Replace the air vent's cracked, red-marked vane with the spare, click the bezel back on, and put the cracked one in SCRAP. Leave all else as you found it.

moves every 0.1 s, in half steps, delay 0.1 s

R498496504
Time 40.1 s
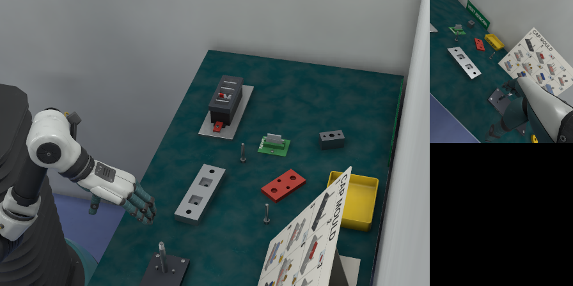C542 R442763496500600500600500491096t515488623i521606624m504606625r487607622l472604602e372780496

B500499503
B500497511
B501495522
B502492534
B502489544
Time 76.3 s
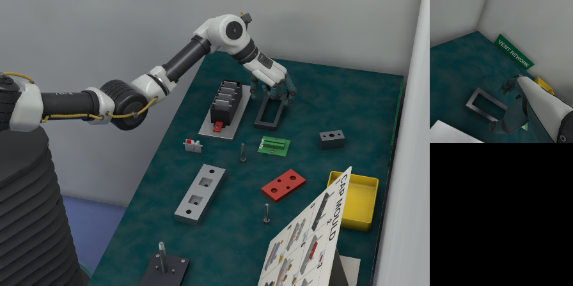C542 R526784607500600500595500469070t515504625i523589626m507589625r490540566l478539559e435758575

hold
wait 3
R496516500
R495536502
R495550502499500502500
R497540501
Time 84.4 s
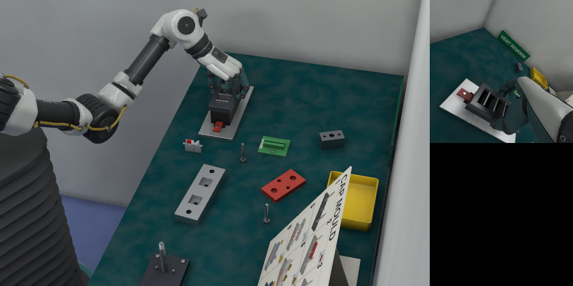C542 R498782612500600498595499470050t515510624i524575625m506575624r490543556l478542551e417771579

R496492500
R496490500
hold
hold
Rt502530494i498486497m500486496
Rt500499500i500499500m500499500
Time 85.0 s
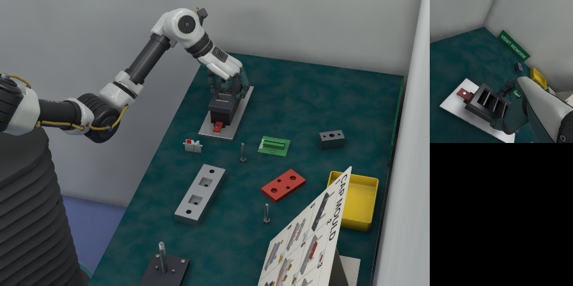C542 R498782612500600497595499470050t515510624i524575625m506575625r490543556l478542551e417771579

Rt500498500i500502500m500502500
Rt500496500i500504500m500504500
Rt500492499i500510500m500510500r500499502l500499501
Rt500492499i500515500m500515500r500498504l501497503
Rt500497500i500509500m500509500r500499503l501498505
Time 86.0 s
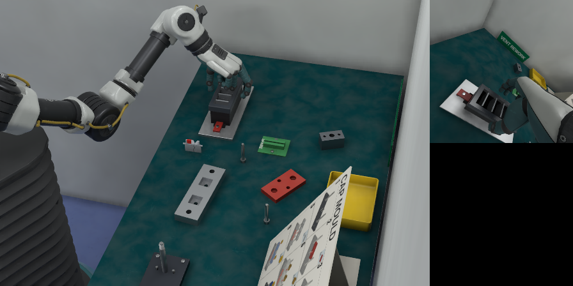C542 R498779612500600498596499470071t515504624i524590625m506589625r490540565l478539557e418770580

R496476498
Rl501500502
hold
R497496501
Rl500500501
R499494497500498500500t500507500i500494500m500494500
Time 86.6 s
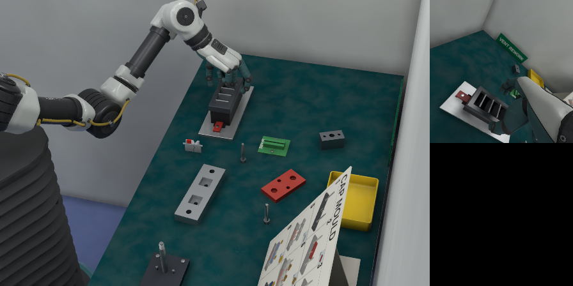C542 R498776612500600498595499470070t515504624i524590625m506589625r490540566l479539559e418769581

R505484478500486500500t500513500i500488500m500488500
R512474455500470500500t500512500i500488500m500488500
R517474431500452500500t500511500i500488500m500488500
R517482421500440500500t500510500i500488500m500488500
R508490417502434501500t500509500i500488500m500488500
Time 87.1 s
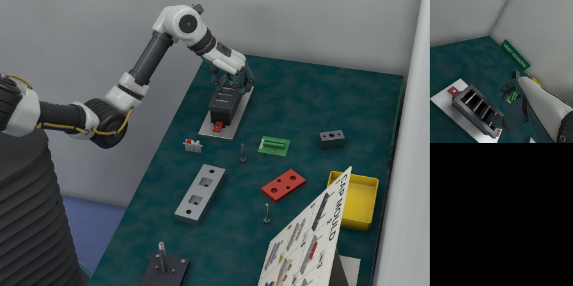C542 R502773600500600498600500498037t515520624i524572626m506572626r490540566l479539560e424774570

R498492421502432501500t500509500i500494500m500494500
R485494427500432500500t500501500
R473496435500432500500t501511497i499493498m500493497r500500499l500500499
R458496444502432501500t500503500i500497500m500497500r500499500l501500500
R447498450501432503500t501516496i499492498m500493497r500500499l500500499
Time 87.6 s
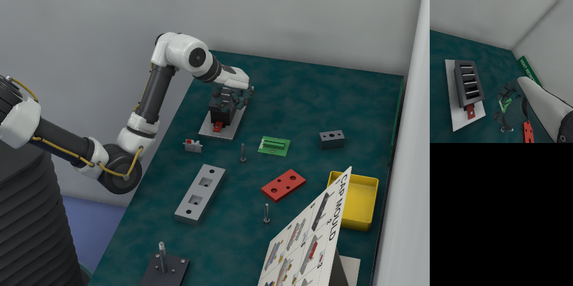C542 R498772583502600498585499553015t516532623i523562625m506562624r490540566l479539559e433779535

R436498461501432503500t499498501i500502501m500502501r500500501l500500501
R429502469501434503500
R420510478503434503500t499493502
R415522485503438503500
R432534492502452505500
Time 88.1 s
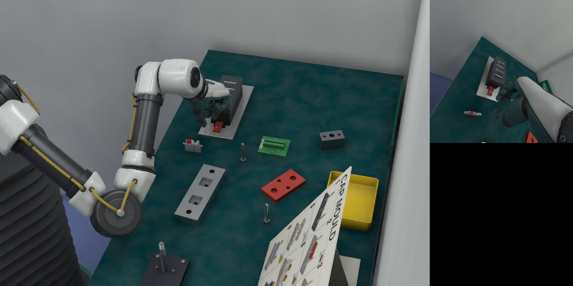C542 R481774575502600499544500590018t515530624i523563626m506563625r490540567l478539560e437762490

R458540498503468503500
R483528504503486503500
hold
hold
R499498502500500500500
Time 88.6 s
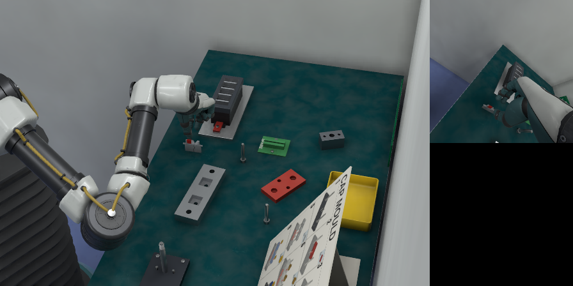C542 R475780575500600500530500595018t515530624i523563626m506563625r490540567l478539560e436756483

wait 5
R499496502
hold
hold
R497496503
hold
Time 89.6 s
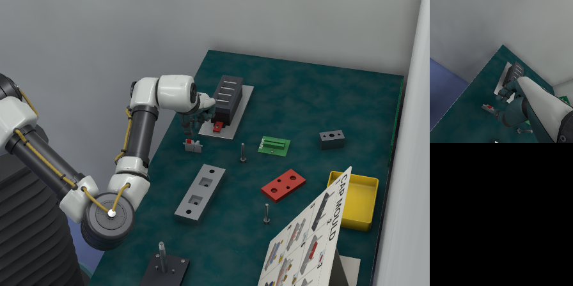C542 R476780575500600500530500595018t515530624i523563626m506563625r490540567l478539560e436757484

hold
R496514500500494500500
R496532500500490500500
R496542500
R497538501
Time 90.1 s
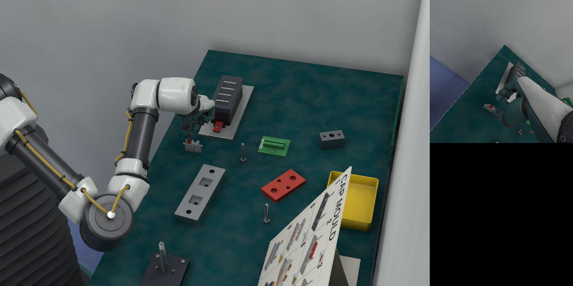C542 R475784575500600500526500596018t515530624i523563626m506563625r490540567l478539560e434760485

R497524501
hold
hold
hold
Rt500505500i500495500m500496500
hold
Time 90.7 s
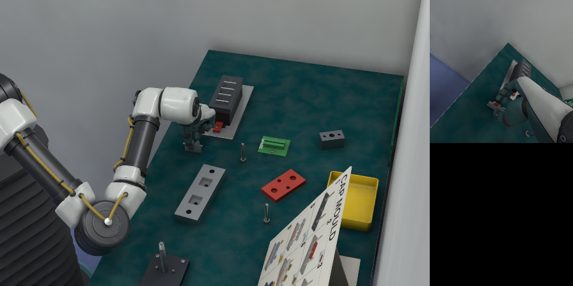C542 R475789575500600500526500597018t515530624i523563626m506563625r490540567l478539560e432763485

Rt500505500i500494500m500496500
Rt500504500i500494500m500496500
Rt500504500i500494500m500496500
Rt500504500i500494499m500495500
Rt500504500m500495500
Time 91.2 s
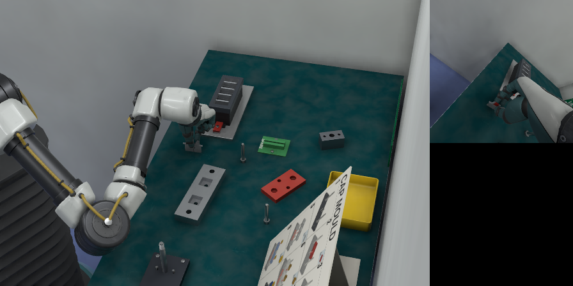C542 R475789575500600500526500597003t515537624i524554626m506556625r490540567l478539560e432763485

Rt500499500i500499500m500495500
Rt501504498i499498499m500499499r500500499l501500499
Rt501509497i499496498m500498498r500500498l501500498
Rt501514495i498494497m500497497r500500497l501500497
Rr500500497
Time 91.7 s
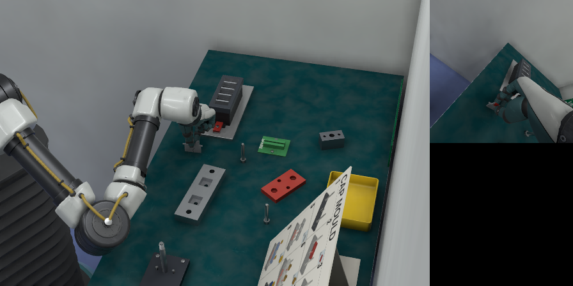C542 R475789575500600500526500597000t515539624i524552625m506554625r490540565l479539559e432763485

R497486501i499494498m499495498r500500497l501500497
R497466501m499495498r500500497
R503438499501506498500i499493498r500500497l500500498
R512412496502520494500r500500497l500500498
R537410489505536493500
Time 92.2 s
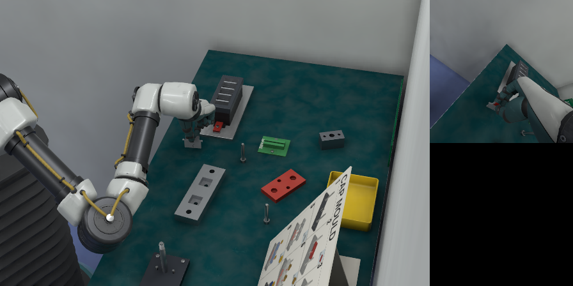C542 R476781575501600500529500596000t515539624i524552625m506554625r490540561l479539555e437753482

R571428479506552490500r500501497l500501498
R594458472507562488500
R600482468508566486500
R595494468508566486500r500501498l500501499
R592498466508566486500
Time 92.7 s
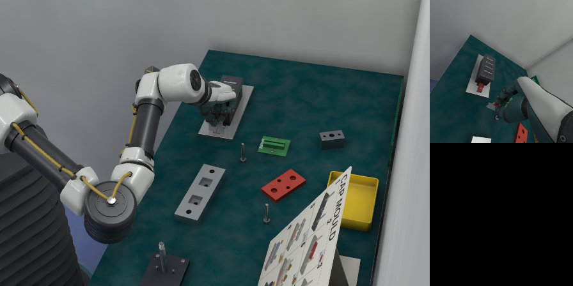C542 R495769569511599503568490573000t515539624i524552625m506554625r490541558l479540552e438752483

R586498464508566486500
R585498461506566485500r499502499l500501499
R584500459506568485500
R585502457506566485500
R588502450506566485500
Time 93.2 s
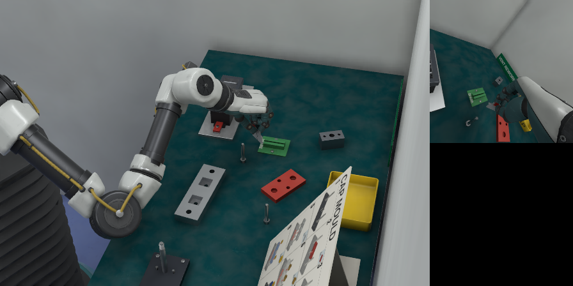C542 R517769559523597501594478526000t515539624i524552625m506554625r490543556l478542551e437771504

R593500441506566485500
R598498434505560487500
R603498428504550491500
R603500423500532494500
R603500417500516496500
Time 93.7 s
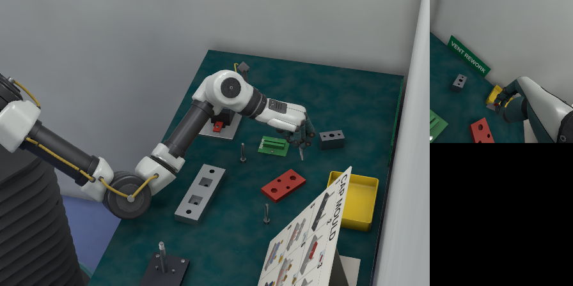C542 R542769544530595493593469479000t515539624i524552625m506554625r490543556l478542551e443768517

R595506416
R585518418
R565536436
R538546460
R515542485
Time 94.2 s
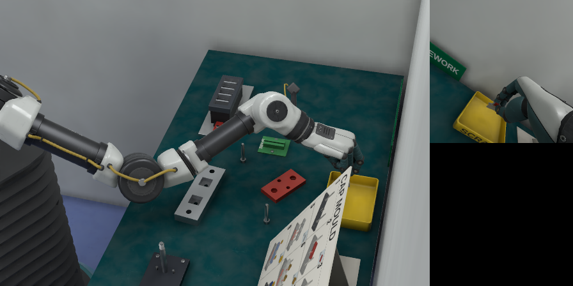C542 R563774525531595492591468475000t515539624i524552625m506554625r490543556l478542551e449760518

R501524498
hold
hold
hold
hold
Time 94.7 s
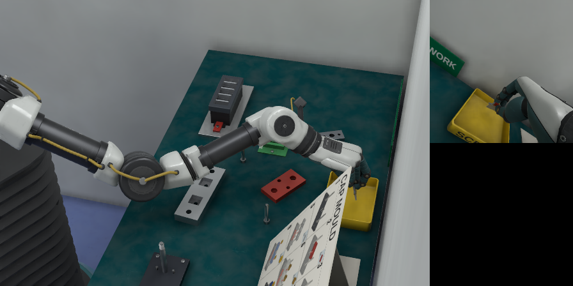C542 R564779524532595492591467476000t515539624i524552625m506554625r490543556l478542551e449760518

hold
hold
hold
Rt502511496i498493497
R496494498
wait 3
R499516497506506492500
R502536496511512483500
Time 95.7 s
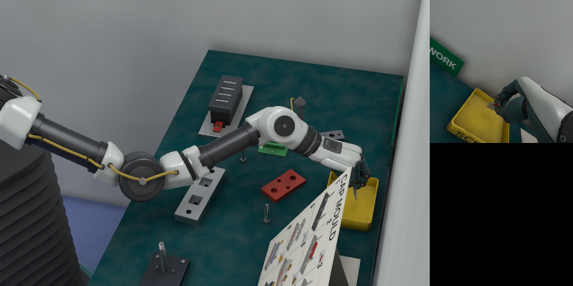C542 R564779524532594492591467475000t515539624i524551625m506554625r490543556l478542551e449761518

R502550496511510485500
R499540497
R496524500
hold
hold
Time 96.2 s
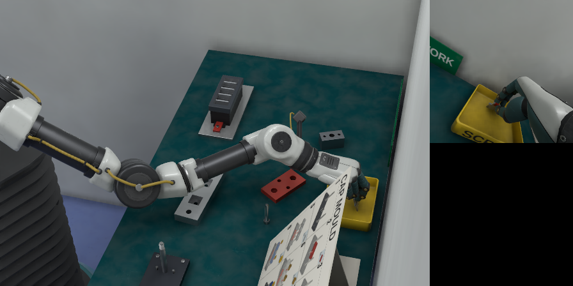C542 R565788523539592495587462469000t515539624i524551625m506554625r490543556l478542551e446765517

hold
Rt502508497i498495498m500496498
R494496500t501503499i499498499m500499499
R493494501t500499500i500501500m500501500
R491488501t500497500i501503500m500504500
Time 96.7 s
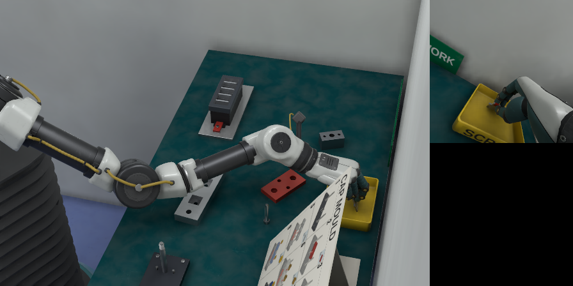C542 R565788524539592495587462469000t515538624i524552625m506554625r490543556l478542551e446765517

R492470503t500495500i500505500m500505500
R491446505t500482500i500520500m500516500r500498504l501498502
R486420514t500476500i500526500m500524500r500499504l500499503
R478404521t500481500i500522500r500498507l501498506
R474410526m500511500r500500504l500499504
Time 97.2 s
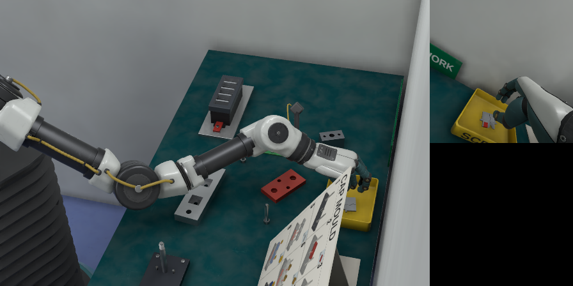C542 R563778525539592495587462469042t515518624i524574625m506575625r490542559l478540553e447763515

R474430526r500500504
R482460517r500500502l500500502
Rr500500502
R497494501l501500502
Rr500499501
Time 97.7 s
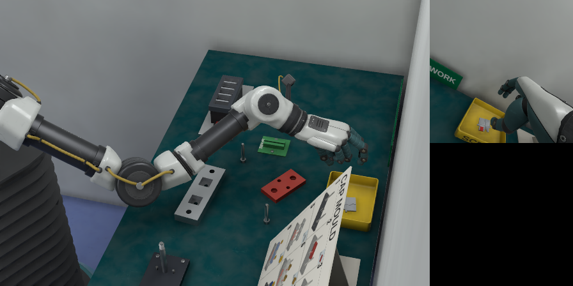C542 R559766529539592495587462469054t515512624i524581625m506581625r490541564l478539558e448762516

Rr500499501
Rl500500501
Rr500500501
hold
hold
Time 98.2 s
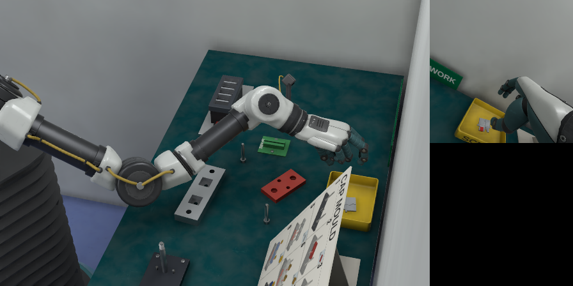C542 R559766529539592495587462469054t515512624i524581625m506581625r490540566l478539560e448762516

hold
hold
hold
hold
hold
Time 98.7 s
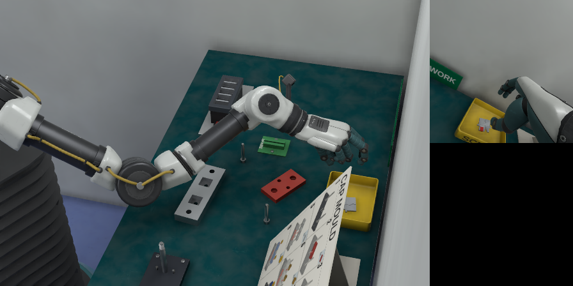C542 R559766529539592495587462469054t515512624i524581625m506581625r490540566l478539560e448762516

done
